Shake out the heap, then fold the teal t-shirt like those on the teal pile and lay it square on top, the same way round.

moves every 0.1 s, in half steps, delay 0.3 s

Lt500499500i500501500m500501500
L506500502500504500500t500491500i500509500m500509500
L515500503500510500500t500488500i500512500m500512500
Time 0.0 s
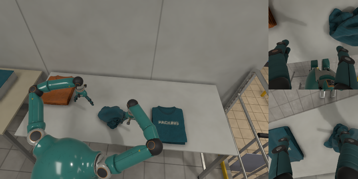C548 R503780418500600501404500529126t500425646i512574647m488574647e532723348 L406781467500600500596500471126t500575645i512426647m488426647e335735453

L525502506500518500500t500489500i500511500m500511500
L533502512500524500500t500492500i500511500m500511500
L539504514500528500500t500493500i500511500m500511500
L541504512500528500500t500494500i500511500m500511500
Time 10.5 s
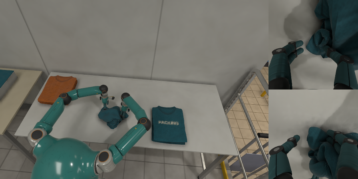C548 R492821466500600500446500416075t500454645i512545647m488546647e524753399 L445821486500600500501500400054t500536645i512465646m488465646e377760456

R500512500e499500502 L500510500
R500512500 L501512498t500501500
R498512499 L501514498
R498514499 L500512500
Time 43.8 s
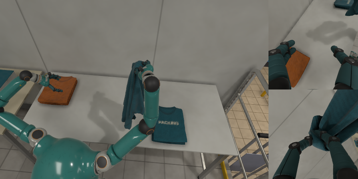C548 R516656438487531594437571469000t500500645i512510650m488519643e523712373 L367739474559571538536518409100t500559645i512442647m488442647e285737411

hold
hold
hold
hold
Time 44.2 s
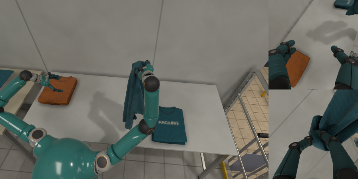C548 R516656438487531594437571469000t500500645i512510650m488519643e523712373 L367739474559571538536518409100t500559645i512442647m488442647e285737411

hold
hold
hold
hold
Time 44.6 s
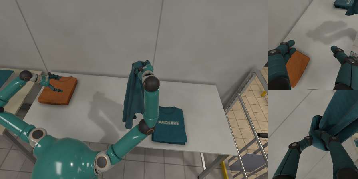C548 R516656438487531594437571469000t500500645i512510650m488519643e523712373 L367739474559571538536518409100t500559645i512442647m488442647e285737411

hold
R490514503496500499500 L494502501
R478532506494498498500 L487504501498498503500
R469546509492496497500e520526502 L480508503496496505500
R463556513489494495500 L478510506495494506500
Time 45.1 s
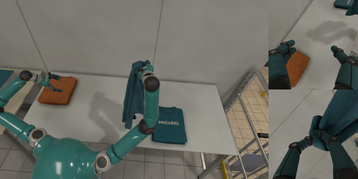C548 R515658438488532594437570468000t500500645i512510650m488519643e523713373 L366739474559571538536518409100t500559645i512442647m488442647e284737411

R461562513487494493500 L476510505495494506500
R458562514486494495500 L476510505495494506500
R458562514488494496500 L476510505495494506500
R458562514488496496500 L476510505495494506500
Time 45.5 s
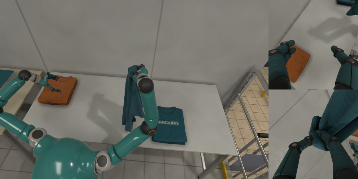C548 R508668440486538592440571462000t500500645i512510650m488519644e526717374 L362741475555575538539517409100t500559645i512442647m488442647e284737410

R459560512486496495500 L478510504494494508500
R456560513486494495500m500492497 L479510505494496508500
R456560513489494495500 L479510505495496506500
R458558514489494495500 L479512505495494506500
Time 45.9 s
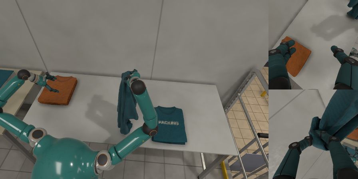C548 R499682443485546587444569454000t500500645i512510650m488519644e529724376 L357743476550578537542516411100t500559645i512442647m488442647e284737409

R458558514486494495500 L479512505495494506500
R456560513486494495500e498512513 L479510505495494506500
R455560514489494495500 L480510503495494506500
R458558514489496495500 L483510503495494506500
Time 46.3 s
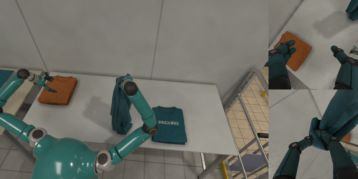C548 R490695446484554582449567446000t500500645i512510650m488518643e530728379 L352746477544582536545514412100t500559645i512442647m488442647e284737409

R455558514488496496500 L482510504495494506500
R455558514490496497500 L482510504494496505500
R453558513493496500500 L482510504494496505500
R455558511494496501500 L483510503496496505500
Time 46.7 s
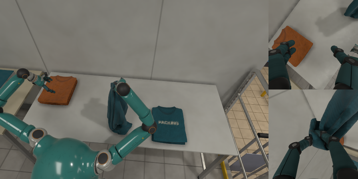C548 R478710449484563576454564438000t500500645i512510650m488518643e529732385 L347748478538586534548513413100t500559645i512442647m488442647e284737410

R456558513493496503500 L483512503496494505500
R455558511493496503500 L483512503494494505500
R452556512494496501500 L483512503494496505500
R452558512494494501500 L483510503496496505500
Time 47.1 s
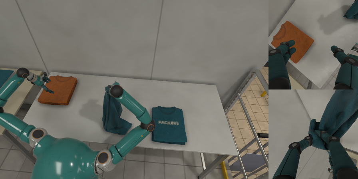C548 R470721452482566573456561434000t500500644i512510650m488518643e528735388 L344750478534588533550512414100t500559645i512442647m488442647e284737410

R453558510495494504500 L483510503496496505500
R454558509493496503500 L483512503495496504500
R453556510494496501500 L485512504495496504500
R450556511494496501500 L485510504495496504500
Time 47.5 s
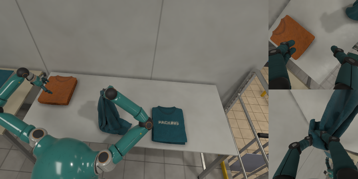C548 R458736455478569569458557429000t500500644i512510650m488518643e525742395 L340753479529591530553511416100t500559645i512442647m488442647e284737410

R450556511496496502500 L486512502494496505500
R450558508496496502500e482516521 L484512501495494506500
R451556509494498501500e477518525 L486510502496494505500
R450554508494496501500e472522529 L486508502495496504500
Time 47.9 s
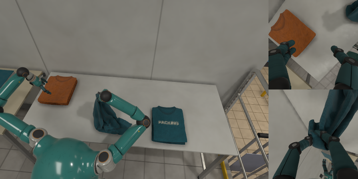C548 R447748457476572565459554426000t500500644i512510650m488518643e521747401 L336756479526593527555508417100t500559645i512442647m488442647e284737410

R450554508496496502500 L488510503495496504500
R450558511495496504500 L488512503496496505500
R450554511493496503500 L488510503496496505500
R449552510494496501500 L488510503494496505500
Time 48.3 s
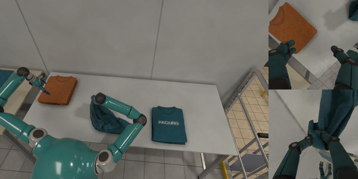C548 R436761459474574562460550423000t500500644i512510650m488518643e515752407 L333758480522595524558507419100t500559645i512442647m488442647e284738411

R447554508496496502500 L488510503494496505500
R449554510496498502500 L489510505496496505500
R450552508494498501500 L490510503495494504500
R447550508496498502500 L490510503495494504500
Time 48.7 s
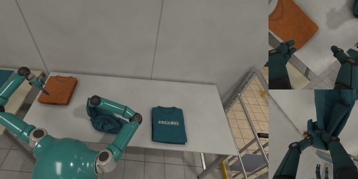C548 R424773462471576558462546420000t500500644i512510650m488518643e508758413 L330760481517596521560507421100t500559645i512442647m488442647e285738412

R447552508495498504500 L492510504496494502500
R447552508495498504500 L490510503496494502500
R447550508495498504500 L490508503495494504500
R445550507495498504500 L490508503495494504500
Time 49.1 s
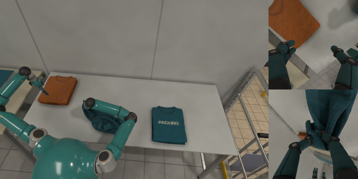C548 R412785464469578554462542418000t500500644i512510650m488518643e499764417 L328763481514597519564505423100t500559645i512442647m488442647e285738414

R444552506493498503500 L492510504495494504500
R446548506496498502500 L492510504495494504500
R444548506496498502500 L492508504495494504500
R444548506495498504500 L493508503495494504500
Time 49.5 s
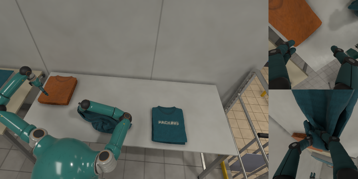C548 R402795465467579551462538416000t500500644i512510650m488518643e492769420 L326764482511598516567504426100t500559645i512442647m488442647e286739415

R442548505495498504500 L493508503495494504500
R444548506495498504500 L493508503495494504500
R442548505495498504500 L493508503495494504500
R445546504496498502500 L493508503496494502500
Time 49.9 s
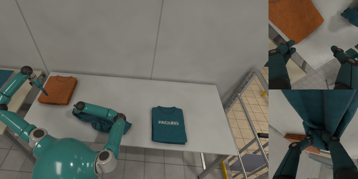C548 R388807467464581547463534413000t500500644i512510650m488518643e479776422 L324766482507599512570503429100t500559645i512442647m488442647e287740417

R452538505496498502500 L493506503496496502500
R463528503 L496504502
R482514501499500502500 L500504500499498502500
hold
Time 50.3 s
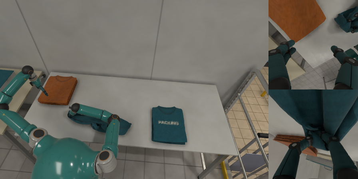C548 R376817468462582543464529412000t500500644i512510650m488518643e468780423 L323768483505600508573502432100t500559645i512442647m488442647e287740419

L500500500
hold
hold
hold
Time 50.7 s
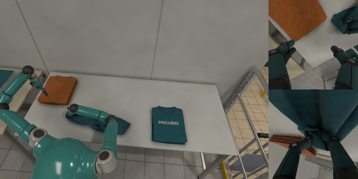C548 R373819468461582542464529411000t500500644i512510650m488518643e466781422 L323768483504600508574502433100t500559645i512442647m488442647e288740419

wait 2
Rt500517488i500475487m500496499
Rt500492499i500498495m500505502
Rt500473501i500518497m500513503
Rt500467502i500521498m500514503
Rt500469501i500524499m500511502
Rt500485500i500513499
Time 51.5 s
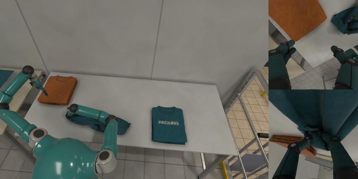C548 R373819468461582542464529411007t500493644i512512647m488523645e466781422 L323768483504600508574502433100t500559645i512442647m488442647e288740419

Rt500496500i500508499m500502500
Ri500505500
hold
hold
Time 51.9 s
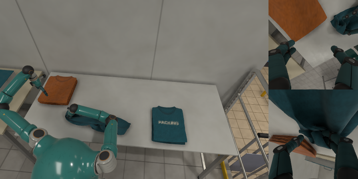C548 R373819468461582542464529411051t500465645i512533646m488533647e466781422 L323768483504600508574502433100t500559645i512442647m488442647e288740419

Rm500499500
R500492497i500501501 Lt500491500i500506500m500507500
R504470491i500500501 Lt500486500i500511500m500512500
R510442483 L503500500i500511500m500512500
R515420476i500498500 Li500511500m500512500
R520416472 L506500499i500511500m500505500
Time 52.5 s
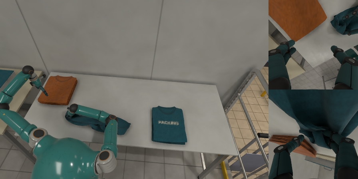C548 R373818468461582542464529411051t500466646i512535646m488533647e466781423 L323768483504600508574502433097t500557645i512443647m488443647e288740419

R525428476i500498500 L506500499t500497500i500505500m500505500
R530448482498504499500 L506500499t500495500i500505500m500505500
R535470489492514497500 L508502499499498502500t500502500i500502500m500503500
R542484493488522496500 L508502499497494500500t500491499i500512499m500511499
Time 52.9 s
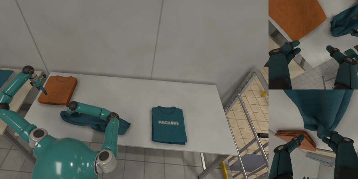C548 R377800462461582543464529411051t500466646i512534647m488533647e471771424 L323768483504600508574502433070t500545645i512458647m488457647e288741419

R547490497486526495500 L510502497497494500500t500499500i500501500m500501500
R553490499485528497500 L511504495497494500500t500486499i500508499m500509499
R559490501485528497500 L514504495497494500500t500500501i500496500m500497500
R562494503486526495500 L515506496496494502500t500501500
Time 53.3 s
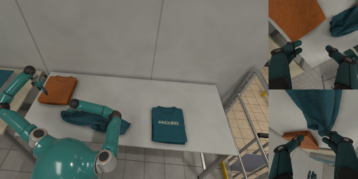C548 R386794460468585542454524415050t500466646i512533647m488533647e474768424 L325769483504600507576502435059t500541645i512465646m488464646e288741420

R565494505486526495500 L515506496496494502500
R566494508485526497500 L516506495497494500500
R566494508485526497500 L517506493497494500500
R567496507486528495500e532484494 L519508494497494500500
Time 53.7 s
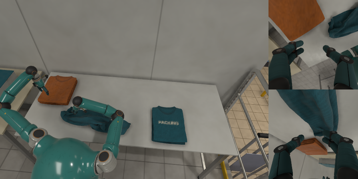C548 R397793460477590538440518422050t500466646i512533647m488533647e479766423 L328770482503600505578501437056t500537646i512464646m488464646e289741422

R566496508486528495500e536468491 L520508497496494502500
R563496509486526495500e538462488 L519508494496494502500
R561498507486526495500e534462487 L519508494497494500500
R556498504485528497500e528470488 L520510492497494500500
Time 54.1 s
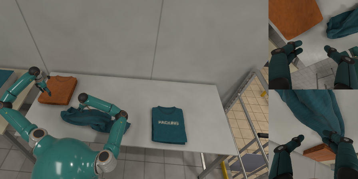C548 R414792461488594531424511436050t500466646i512533647m488533647e488762421 L332771480502600503581500442060t500539645i512462646m488462646e291742425

R551498505487528498500e521482491 L520510492499494502500
R546502504490528497500e519482491 L522510494499496502500
R545504503490528500500e523482489 L521510495498496499500
R543504502492528501500e527488487 L522510494
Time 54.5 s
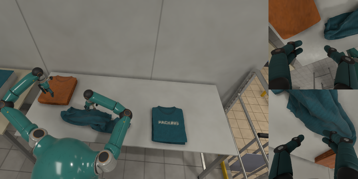C548 R426791462495597524414508450050t500466646i512533647m488533647e493757419 L336773479501600501584500445060t500539645i512462646m488462646e292743426

R542504501493530503500e521500491 L525512493500498500500
R540508502493530503500e521506491 L526514494500496500500
R540512502492528501500 L528514496500496500500
R539512501492528501500 L529516494
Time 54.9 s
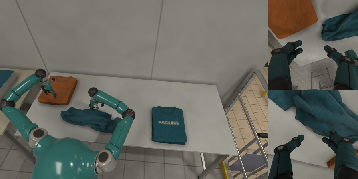C548 R437792463499599516404504472050t500466646i512533647m488533647e500754417 L341776477500600500585500448060t500539645i512462646m488462646e293744428

R536514501492528501500 L529516494500498500500
R536516501493530503500e521494488 L529518494500496500500
R534516500493530503500e518484489 L531518495500496500500
R533516502494528501500 L532518494500496500500
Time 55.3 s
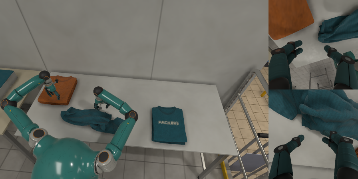C548 R446794463501600510400501493050t500466646i512533647m488533647e504756415 L347779476500600500586500450060t500539645i512462646m488462646e295745431

R530518502492528501500 L534520495
R527520500492528501500 L531520495498498499500
R520516500494522501500 L525516496498498499500
R513512499497514500500 L517510497500498500500
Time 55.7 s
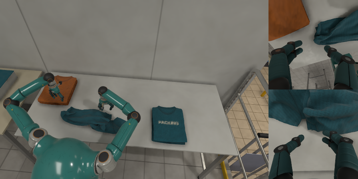C548 R453798463501600504401500515050t500466646i512533647m488533647e508755412 L354783475500600500588500452060t500539645i512462646m488462646e297747434

R507504500 L508504499
R503500500500502500500
hold
hold
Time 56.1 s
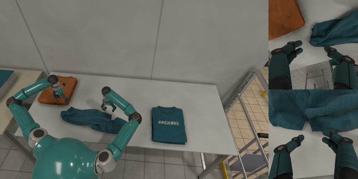C548 R457801463500600500405500530050t500466646i512533647m488533647e509756412 L359786474500600500588500453060t500539645i512462646m488462646e299748436

R500508500500496500500t500501500i500499500m500499500 L494512505500492500500t500493500i500507500m500506500
R502516501500492500500t500508499i500494499m500494499 L489528512500486500500t500488500i500512500m500512500
R500526503500490500500t500503500i500497500m500497500 L484542515501480498500t500488500i500512500
R502532504500486500500t500508499i500493499m500493499 L483550517501474498500t500489500i500511500m500511500
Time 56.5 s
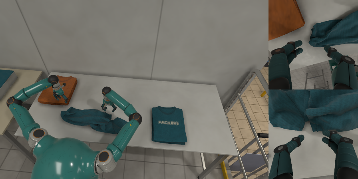C548 R457801463500600500405500530050t500466646i512533647m488533647e509756412 L359786474500600500588500453060t500539645i512462646m488462646e299748436

R502534501500486500500t500498500i500501500m500501500 L483554517500472500500t500493498i500506499m500505499
R502534501500486500500t500498500i500501500m500501500 L484556515500472500500t500498500i500502500m500502500
R502536501500488500500 L486558509500474500500t500494498i500504499m500504499
R500536500499490502500 L486558505500476500500t500485495i500512497m500511497
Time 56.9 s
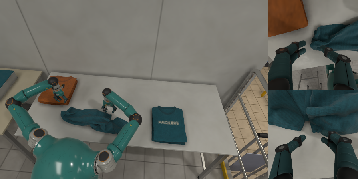C548 R458807463500600500402500521039t500472645i512528646m488528646e510760411 L356796478500600500595500470033t500525645i512475646m488475646e297750434

R500536500 L488558503500480500500t500498500i500502500m500502500
R500536500500498500500 L489558502500486500500t500492498i500508498m500507499
R500528500e500508500 L493550500500490500500t500509503i500494502m500495502e496502495
R500522500e500504500 L494536498500492500500e498500496
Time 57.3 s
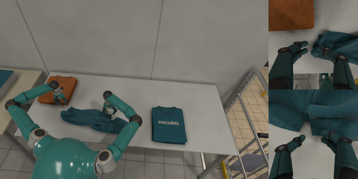C548 R458815464500600500401500513043t500469645i512530646m488529646e510765411 L353809480500600500599500489016t500515642i512483645m488482644e295753433

L498518499t500508503i500494502
Lm500498501
R500500500 L500500500
hold
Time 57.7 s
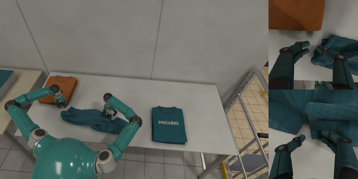C548 R458820464500600500401500513043t500469645i512530646m488529646e510766411 L351818480500600500600500496022t500520644i512481646m488480646e294754433

hold
R500502500
R500506500
R500510500
R500512500
R500512500
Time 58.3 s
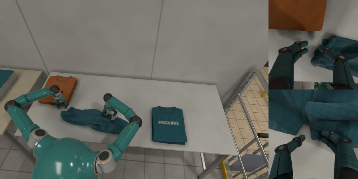C548 R458821464500600500401500513043t500469645i512530646m488529646e510767411 L351819480500600500600500496028t500523646i512478647m488478647e294754433

R500510500
R500510500
R501512498
R501512498
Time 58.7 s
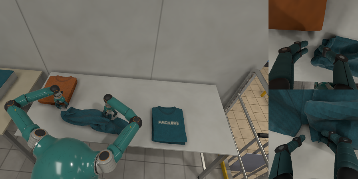C548 R458824464500600500401500513043t500469645i512530646m488529646e510768411 L351819480500600500600500496028t500523646i512478647m488478647e294754433

R500512500
R500512500
R501514498
R502500501
